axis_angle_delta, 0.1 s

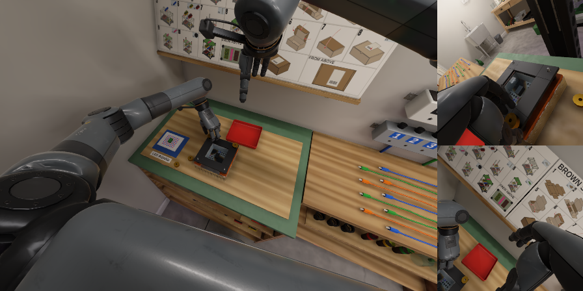R 503 50 454, 0 0 -100, 100 0 0, 96, tips 17 -13 122, 29 106 123, 6 107 125, -18 107 121. L 557 190 107, 0 0 -100, 53 85 0, 35, tips 17 -21 123, 26 -73 124, 6 -73 125, -13 -40 67. Base. Head 16 56. Camera 119 20 713, 54 15 -83, 28 -96 0

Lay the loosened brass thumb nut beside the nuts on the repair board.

right position: 0.0 0.0 0.0; rotation: 0.95 0.24 0.21 0.1
left position: 0.1 0.0 -0.2; rotation: 0.00 0.00 -1.00 25.7; gripper: 3.5; thumb: 0.0 0.1 0.1; index: 0.0 0.1 0.0; middle: 0.0 0.1 0.0; ring: 0.0 0.0 0.0
base: 0.0 0.0 0.0
